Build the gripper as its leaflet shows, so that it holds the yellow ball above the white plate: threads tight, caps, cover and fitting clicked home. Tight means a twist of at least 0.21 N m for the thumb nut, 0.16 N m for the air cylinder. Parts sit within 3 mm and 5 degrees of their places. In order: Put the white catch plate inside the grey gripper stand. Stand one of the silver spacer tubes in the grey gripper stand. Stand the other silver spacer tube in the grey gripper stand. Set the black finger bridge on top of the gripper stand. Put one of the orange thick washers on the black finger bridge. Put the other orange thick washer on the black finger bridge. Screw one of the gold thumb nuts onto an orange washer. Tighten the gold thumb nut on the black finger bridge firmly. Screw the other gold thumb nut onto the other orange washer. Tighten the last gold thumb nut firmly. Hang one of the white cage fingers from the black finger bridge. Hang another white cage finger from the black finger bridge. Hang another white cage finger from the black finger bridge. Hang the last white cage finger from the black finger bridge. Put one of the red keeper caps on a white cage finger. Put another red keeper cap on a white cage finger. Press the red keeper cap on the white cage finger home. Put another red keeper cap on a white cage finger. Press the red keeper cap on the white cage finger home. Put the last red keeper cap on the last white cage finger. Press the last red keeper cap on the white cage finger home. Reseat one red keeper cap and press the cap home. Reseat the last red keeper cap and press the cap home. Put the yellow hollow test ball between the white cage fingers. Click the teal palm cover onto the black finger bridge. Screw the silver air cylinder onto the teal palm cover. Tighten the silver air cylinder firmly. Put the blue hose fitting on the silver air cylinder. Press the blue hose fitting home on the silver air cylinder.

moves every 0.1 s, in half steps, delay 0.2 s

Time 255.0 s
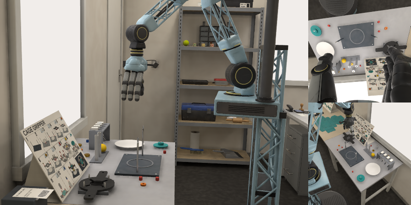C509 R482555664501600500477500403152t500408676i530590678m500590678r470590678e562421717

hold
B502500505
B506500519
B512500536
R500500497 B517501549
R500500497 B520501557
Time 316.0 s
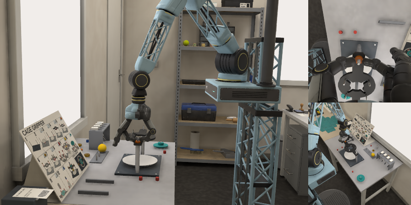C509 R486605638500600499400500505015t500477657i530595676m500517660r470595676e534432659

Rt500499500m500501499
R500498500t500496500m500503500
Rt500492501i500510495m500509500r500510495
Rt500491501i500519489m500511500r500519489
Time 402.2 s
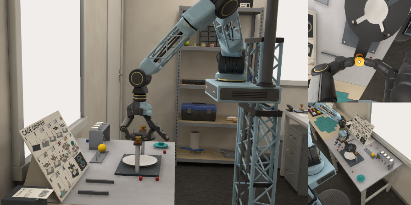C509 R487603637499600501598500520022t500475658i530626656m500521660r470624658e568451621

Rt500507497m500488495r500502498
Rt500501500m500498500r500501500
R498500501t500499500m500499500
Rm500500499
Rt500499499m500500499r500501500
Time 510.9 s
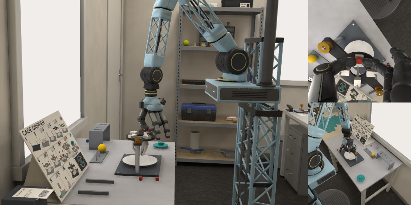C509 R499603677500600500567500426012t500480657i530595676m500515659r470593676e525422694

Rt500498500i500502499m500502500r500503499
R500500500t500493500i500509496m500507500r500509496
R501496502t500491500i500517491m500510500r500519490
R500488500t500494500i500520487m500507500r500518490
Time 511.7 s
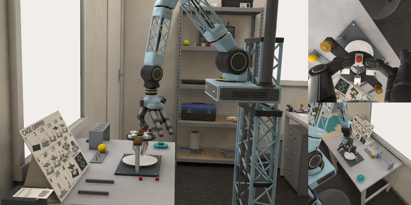C509 R499600678500600501567500426029t500472658i530620661m500525660r470617663e527419696

R478494524r500504497
R483502518i500501499
R493510508
R500514500
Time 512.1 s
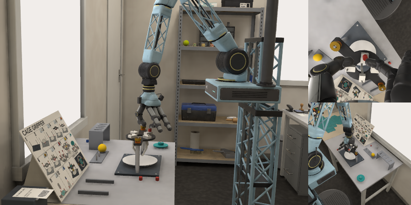C509 R495598682500600500567500426029t500473658i530624658m500525660r470624657e527419701

R502518499
R500516500m500501502
Rm500502505
hold
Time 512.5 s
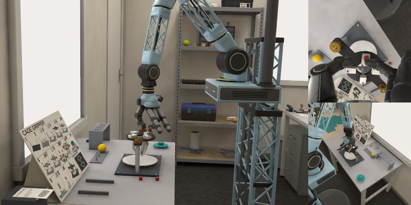C509 R495600682500600500567500426027t500473658i530623658m500523656r470624657e525420701

Rm500503507
Rm500504508
hold
Rm500505508
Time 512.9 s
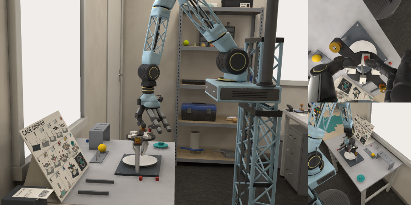C509 R495600682501600500567499426027t500473658i530623658m500523657r470624657e525420701

R498506501m500505508
R498498501m500506509
R504496495
R510498487m500506506
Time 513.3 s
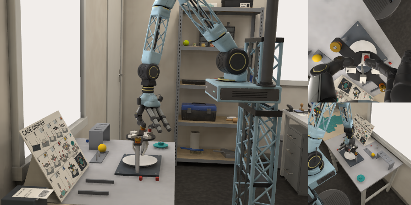C509 R495599682501600500567499426027t500473658i530623658m500523660r470624657e526419702

R515500481m500507504
R520504477m500508503
R515512483
R507516492m500500497
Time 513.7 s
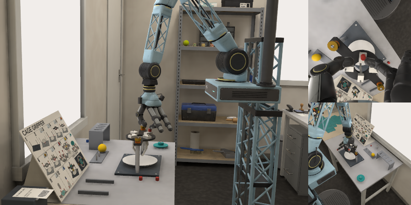C509 R498598679500600500567500426031t500473658i530623658m500528665r470624657e528418698

R502518499m500496495
R500518500m500496496
R500512500
Rm500499499
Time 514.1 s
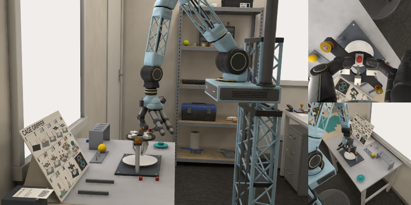C509 R499602678500600500567500426030t500473658i530623658m500526661r470624657e526421695

hold
hold
R500502500m500499500
Rt500504500m500495500
hold
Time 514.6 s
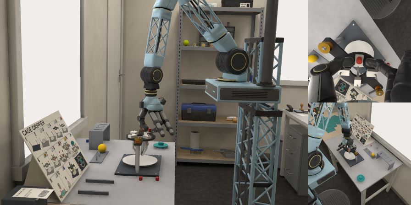C509 R499603678500600500567500426029t500473658i530623658m500525660r470624657e525421695

Rt500504500m500495500
Rt500503500m500495500
Rt500503500m500495500
Rt500503500m500495500
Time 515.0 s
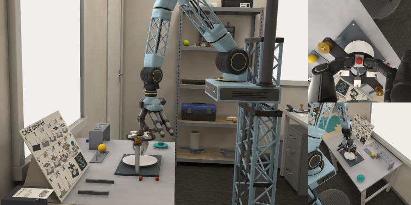C509 R499603678500600500567500426020t500477658i530623658m500520660r470624657e525422695

Rt500504500m500495500
Rt500504500m500499500
Rt500501499m500497499
Rt500507496i500499501m500487493r500496504
Rt500512492i500495504m500478486r500493506
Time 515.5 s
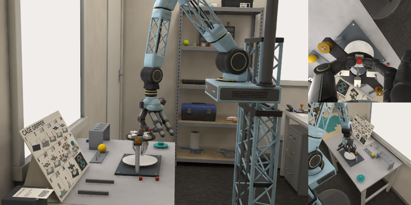C509 R499603678500600500567500426012t500480659i530623658m500516661r470624657e525422695

Rt500515490i500491507m500474482r500493506
Ri500492507m500476484r500492506
Rt500516491i500492506m500475484r500492506
Ri500492505r500492506
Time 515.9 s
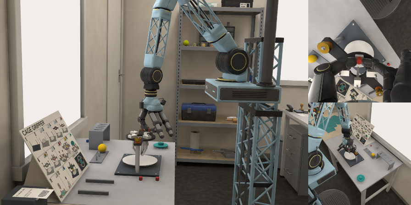C509 R499603677500600501567500426008t500482657i530616665m500513659r470617664e525422694

Ri500492505r500492505
Ri500492505r500492505
Ri500492505
Ri500493504r500494503
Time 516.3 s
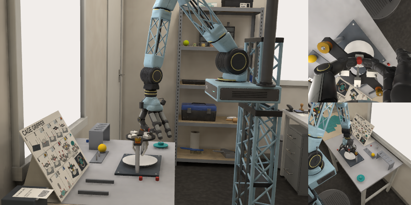C509 R499603677500600500567500426008t500482657i530606671m500513659r470606671e525422694

hold
Rr500496502
Ri500498501r500495502
R501496502
hold
Rr500497501
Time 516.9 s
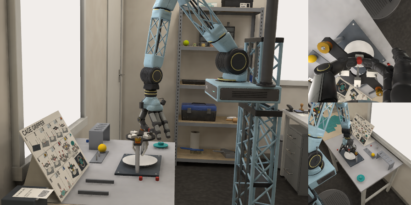C509 R499603677500600500567500426008t500482657i530598675m500513659r470597675e525422694

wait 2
Rt500509495m500484491r500501500
R501498502t500502499m500497499r500501500
Rt500499500m500499500
Rm500500499
Rt500499499m500500499
Rm500500499
Rt500496499m500503499
Rt500492500i500512493m500509500r500513493
Rt500491501i500519488m500511500r500519489
Rt500496501i500520487m500507501r500519488
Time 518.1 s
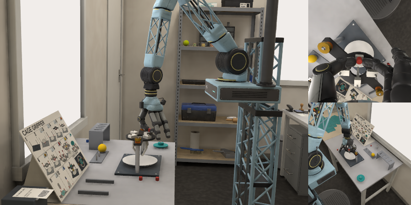C509 R499603678500600501567500426016t500478657i530598675m500517660r470596676e525422695

Ri500513490m500502500r500515489
Rt500501500i500509493r500511491
Rr500508494
Ri500504497
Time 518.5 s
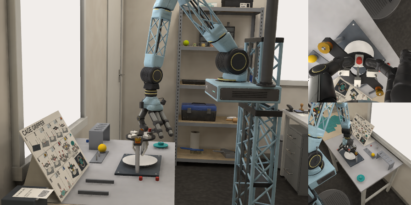C509 R499603678500600500567500426030t500472658i530620661m500526660r470618662e525422695

R500502500r500502499
hold
hold
Rr500501499
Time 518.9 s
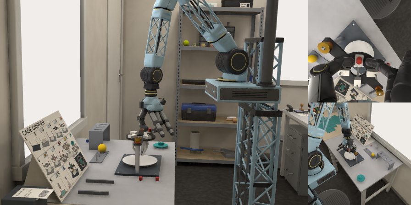C509 R499603677500600500567500426029t500473658i530624658m500525660r470624657e525422694

Ri500502498r500502498
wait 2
R500476497500506500500
R503456488500512500500
R510456451500528500500
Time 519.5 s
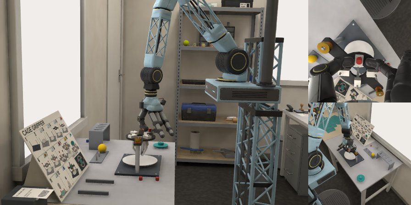C509 R499602677500600501566500425029t500473658i530623659m500525660r470623659e526421695

R517470414500544500500
R518492395502554499500
R518512400500558497500
R518526405499560498500
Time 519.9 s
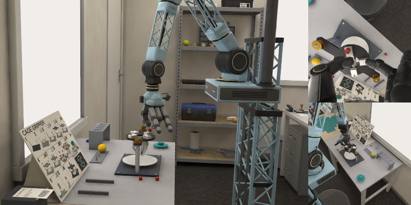C509 R501595662500600501541501409029t500473658i530623659m500525660r470623659e535417686

R517538404498564501500e520536401
R520548401498568501500e522546394
R520560401500572500500
R516574407500574500500
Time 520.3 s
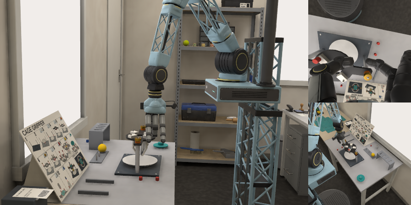C509 R505603641501600501494501400029t500473658i530623659m500525660r470623659e539425665

R514592416498572501500
R513602432498564501500
R508590458498548501500
R504570479497532502500
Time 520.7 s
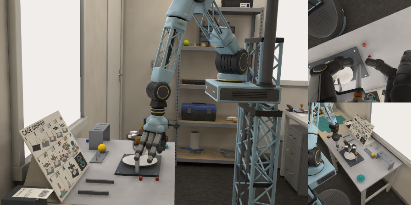C509 R509621623501600501444502417029t500473658i530623659m500525660r470623659e540442643

R501540494497516502500
hold
hold
hold
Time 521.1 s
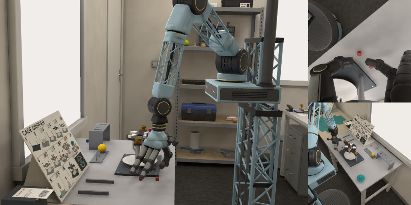C509 R509631620501600500432501427029t500473658i530623659m500525660r470623659e538451638

hold
hold
R498514501
R498528501
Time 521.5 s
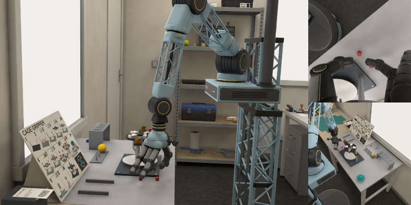C509 R509631620500600500432500426029t500473658i530623659m500525660r470623659e537450638

R498536501
R501534502
R501532502
R500532500
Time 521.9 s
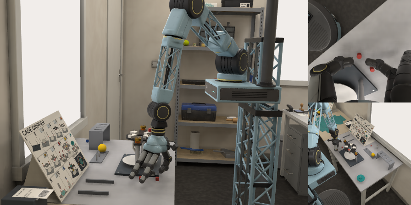C509 R509638621501600500432500426029t500473658i530623659m500525660r470623659e534456637

R500524500
R500516500
hold
hold
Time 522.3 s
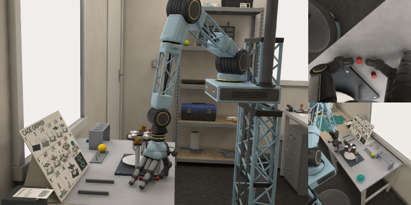C509 R509643620501600500432500426029t500473657i530623659m500525660r470623659e532461635

Rt500501501i500502498m500499501r500502498
Rt500504501m500496501
hold
Rt500504500m500495500
Rt500503500m500495500
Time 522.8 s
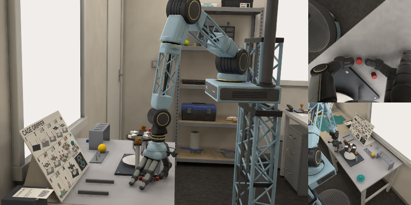C509 R509643620501600500432500426023t500475658i530622659m500522660r470622660e532461636

Rt500503500m500495500
Rm500496500
Rt500503500m500496500
Rt500503500m500496500
